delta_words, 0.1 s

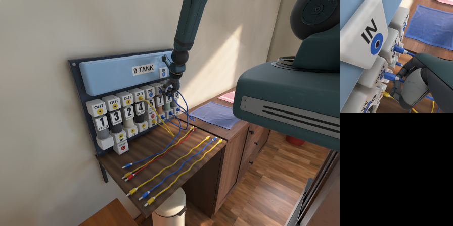R -43 300 804, -70 71 -5, 57 60 56, 0, tips 17 42 103, 20 49 106, 6 44 62. Camera 550, -1 45 89, 100 2 0

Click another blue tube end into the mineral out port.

R left 11 up 5 away 14 tipaway 1 tipleft 1t505524483i506477478m500501501
